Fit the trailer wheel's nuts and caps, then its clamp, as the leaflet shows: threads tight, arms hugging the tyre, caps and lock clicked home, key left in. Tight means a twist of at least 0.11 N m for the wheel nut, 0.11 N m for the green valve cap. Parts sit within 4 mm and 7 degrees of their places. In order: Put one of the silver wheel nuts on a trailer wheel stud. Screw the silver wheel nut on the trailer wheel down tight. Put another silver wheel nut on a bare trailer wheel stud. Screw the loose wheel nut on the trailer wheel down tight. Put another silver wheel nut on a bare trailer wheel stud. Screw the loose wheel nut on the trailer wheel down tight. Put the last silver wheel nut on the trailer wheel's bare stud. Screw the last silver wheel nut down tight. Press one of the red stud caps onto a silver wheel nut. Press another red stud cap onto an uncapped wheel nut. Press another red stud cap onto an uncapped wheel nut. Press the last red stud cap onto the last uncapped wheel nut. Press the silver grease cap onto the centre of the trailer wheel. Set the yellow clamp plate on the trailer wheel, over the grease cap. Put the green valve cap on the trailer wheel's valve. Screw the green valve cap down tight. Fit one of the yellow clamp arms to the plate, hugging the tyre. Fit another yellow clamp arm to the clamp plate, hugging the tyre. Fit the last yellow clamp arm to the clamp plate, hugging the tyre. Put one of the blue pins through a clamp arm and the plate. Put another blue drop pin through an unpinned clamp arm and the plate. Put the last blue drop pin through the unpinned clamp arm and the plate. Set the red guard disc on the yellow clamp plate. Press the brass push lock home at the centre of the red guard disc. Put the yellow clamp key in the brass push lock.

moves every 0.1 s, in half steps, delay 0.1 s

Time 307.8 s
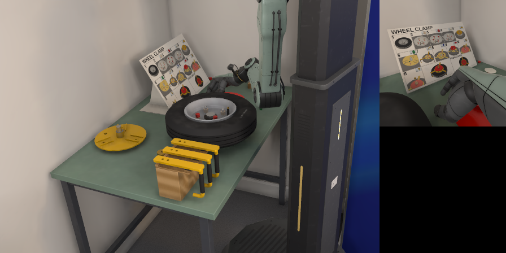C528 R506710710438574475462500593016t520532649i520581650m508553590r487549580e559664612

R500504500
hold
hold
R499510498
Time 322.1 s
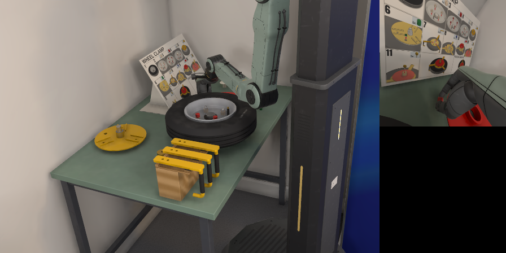C528 R496715717492600499477500597002t520541648i522572650m508553578r487551569e553663614

R491500499508500464500
R490502498508500464500
R490502498508498464500
R492504497508498464500
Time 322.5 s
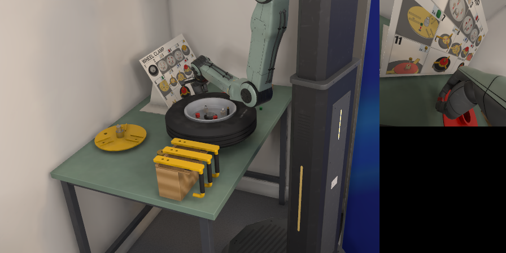C528 R496716717523597506476500597001t520542648i522571650m508553576r487552567e546662617

R493506499508500464500
R493506499508500464500m500501500
R492506497508500464500
R492508497508500464500
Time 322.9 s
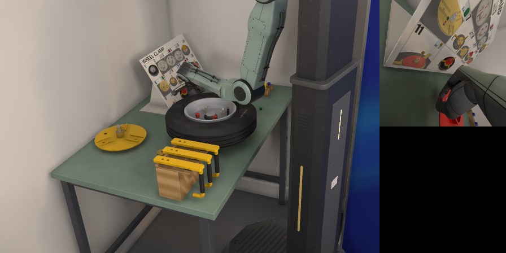C528 R495716717546588512476500597001t520542648i522571650m508554576r487552567e541661620

R491508499508500464500
R493512499508500464500
R495514498507500466500
R496510500504500479500
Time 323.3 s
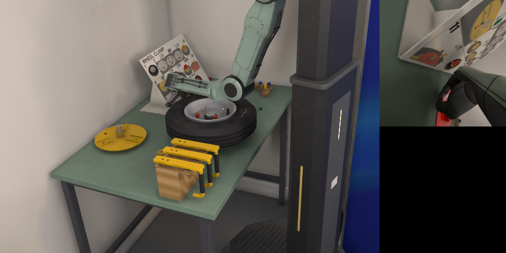C528 R495718717570569517476500597001t520542648i522571650m508554576r487552567e530657625

R497506499
R502504499
R502504499t500504499i500495498
Rt500501500i500498500
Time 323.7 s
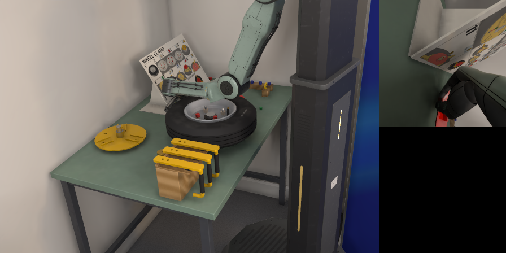C528 R495719717572567518476500597002t520542648i522571650m508554576r487552567e528656626

Rt500499500i500501500
hold
Ri500502500
Rt500499500
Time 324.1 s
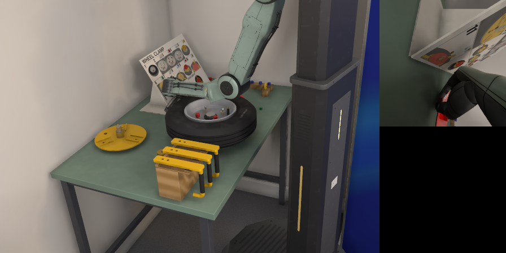C528 R495719717572567518476500597004t520540648i521572650m508554576r487552567e528656626

Rt500497500i500504500
Rt500492500i499510500m500499503r500499503
Ri499511500m500499504r500499506
Ri499510501m500499509r500499506
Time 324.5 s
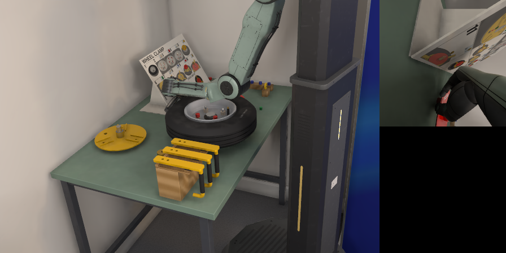C528 R495719717572567518476500597014t520533648i521580649m508553579r487551571e528657626

Ri499506501m500500506r500499506
Rt500501500m500500508r500498507
Rt500505500i500496499m500500504r500498504
Rt500508499i501491498m500500498r500500497
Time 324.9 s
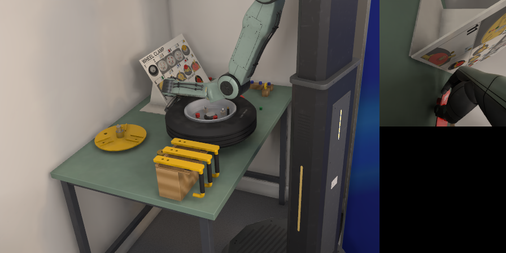C528 R495719717572567518476500597017t520532648i520585650m508553587r487549578e528657626

Rr500500496
Rm500500496r500500497
Rt500493501i500503501m500499504r500499505
Ri499505502
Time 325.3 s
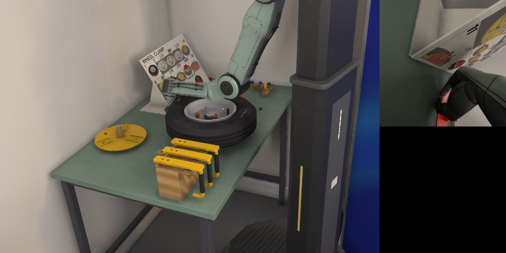C528 R495719717572567518476500597008t520538647i521577649m508552585r487548576e528657626

hold
R500496500i499503501m499501502
R500492500
R500486500i500499500
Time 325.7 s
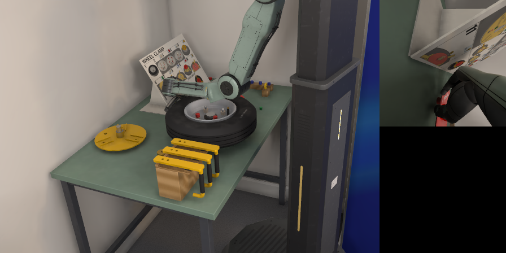C528 R495718717572567518476500597016t520532648i520583651m508552589r487548580e529657626

R500480500
R504476505498500512500
R509476511494500527500
R516480517491498534500i500499499
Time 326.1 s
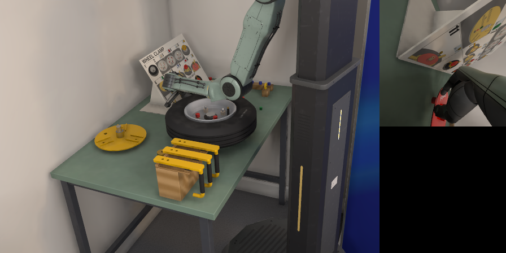C528 R495715718568572517476500597016t520532648i520582651m508552589r487548580e530657625

R517484519491498534500
R519488518491496534500i500499500
R520490517492496536500
R523492508492494536500
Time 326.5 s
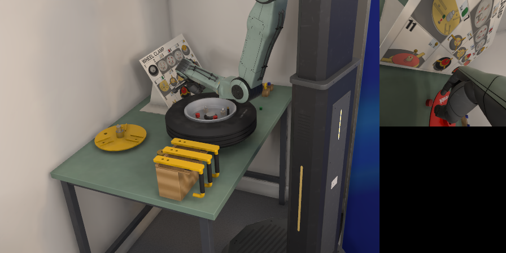C528 R498712722546588512474500596016t520532648i520581650m508553589r487548580e539660622

R522496495491494534500
R518498486489492535500
R512498482489492535500
R508498479488492533500
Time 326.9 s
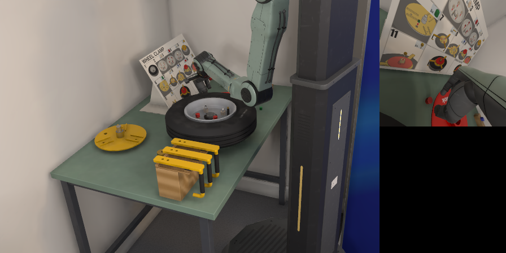C528 R501711719516598506468500595016t520532648i520581650m508553589r487548580e550663616

R507500480487490531500
R504500485492492523500
hold
hold
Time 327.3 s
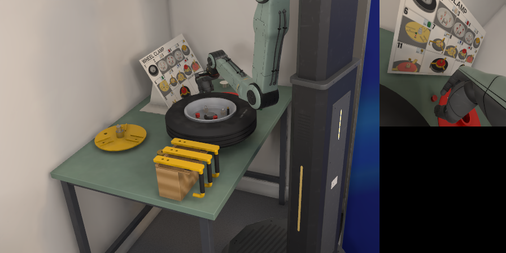C528 R501711716500600500463500593016t520532648i520581650m508553589r487548580e553664613

hold
R495508504
R488516507498500501500
R484518509
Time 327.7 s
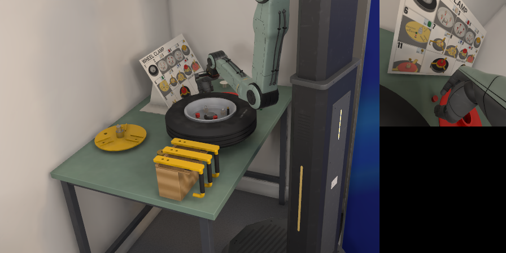C528 R500712716500600500463500593016t520532648i520581650m508553589r487548580e553664613

R487518510
R492518506
R498518501i500497500
R500516500t500504500i501494500
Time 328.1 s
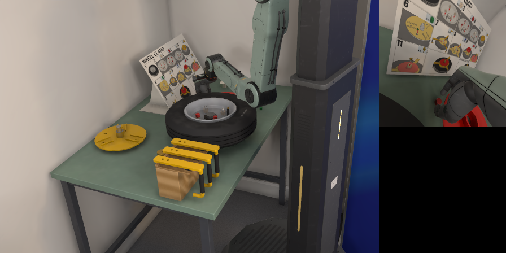C528 R498717718500600499463501593016t520532648i520581650m508553589r487548580e552663615

R500512500i501494500
R500508500i501494500
Rt500503500i500494500
Rt500503501i500494500
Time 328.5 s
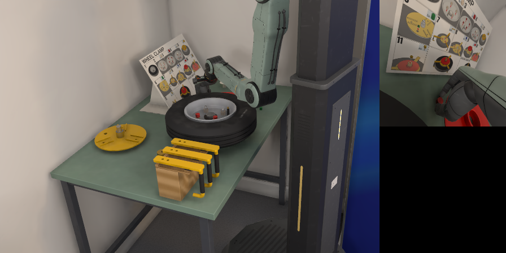C528 R498718718500600500463500593009t520536648i521574651m507553589r487548580e552663615

Rt500503500i501493499
Rt500501500i501497499
Rt500504498i501494498m500500499r500500499
Rt500509497i501491497m501500496r500500496
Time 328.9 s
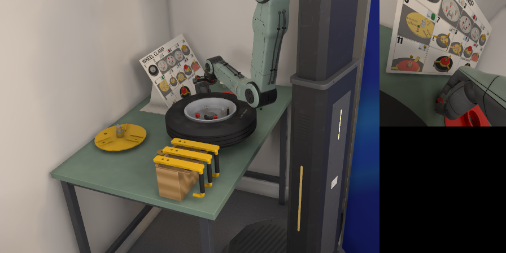C528 R498718718499600500463500593006t520537649i522570650m507553589r487548580e552663615

Rt501511497i502489497
Ri502489496m500500496r500500496
R501502497i502488496m500500496r500500497
Rt501510497m500500496r500500497
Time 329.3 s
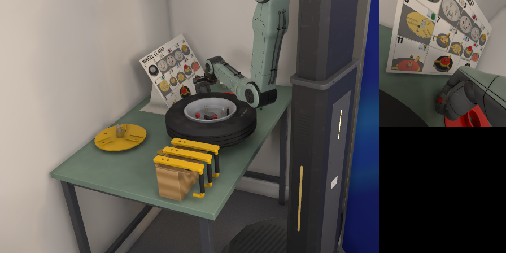C528 R498718718500600500463500593004t519538648i522569650m508553584r487548575e552663615

Rt501511497m500500496r500500497
Rm500500496r500501497
Rt502511497m500500496r500501497
R500500500
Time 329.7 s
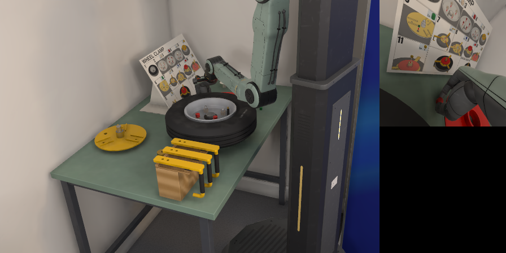C528 R498718718500600500463500593004t519538648i522569650m508553579r487549571e552663615

Rm500501497r500501498
hold
hold
R500494500i501489497r500502498
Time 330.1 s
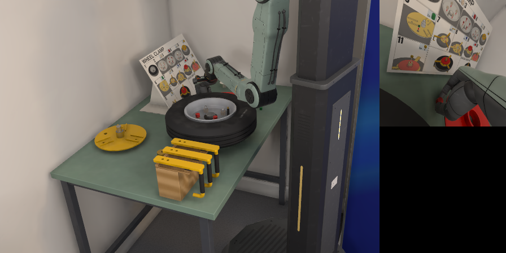C528 R498718718500600500463500593005t520538648i522569650m508554576r487550569e552663615

R500488500
R500478500
R497470497
R484460487500496500500
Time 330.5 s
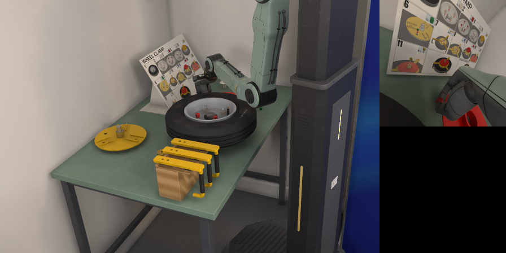C528 R498715718500600500463500593005t520538648i521570651m508554575r487552567e552663615

R471452473500492500500
R465440458500488500500
R466426447500486500500
R477418440500484500500
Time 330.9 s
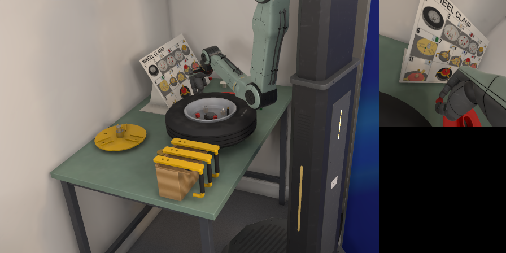C528 R492703711500600500456500590005t520538648i521570651m508554575r487552567e552663613

R490418437498482501500
R505424439497484499500
R513432444497486499500
R518448455497488499500
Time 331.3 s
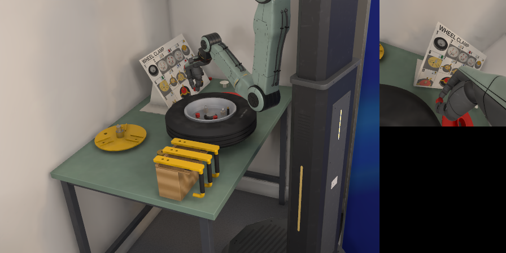C528 R490685698500600501446499584005t520538648i521570651m508554575r487552567e554664609

R518462466497492499500
R510480483498496501500
hold
hold
